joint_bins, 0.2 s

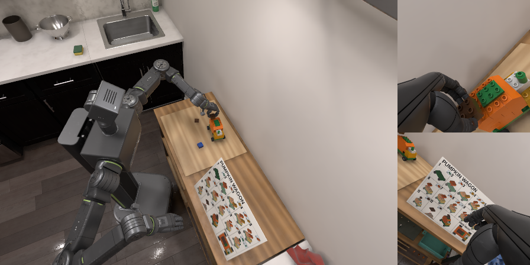R joints 123 99 -90 130 -78 81 -170, 360 -338 1152, 0 0 -100, 91 42 0, 81, tips 13 -10 103, 18 89 104, 3 90 105, -11 90 102, -24 88 86. L joints 96 76 -105 117 49 -66 75, 509 365 976, 3 1 -100, -92 -39 -3, 26, tips 13 -18 104, 20 -58 105, 5 -57 105, -8 -35 48, -18 -35 43. Torso joints 737. Base. Camera 480 -497 2068, -4 55 -83, 99 10 2

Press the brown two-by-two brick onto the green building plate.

127 128 129 129 128 128 128 255 128 128 128 128 128 128 128 128 128 128 128 128 128 128 128 129 116 125 119 129 131 130 36 128 128 128 128 128 128 128 128 128 128 127 127 128 128 128 128 128 128 128
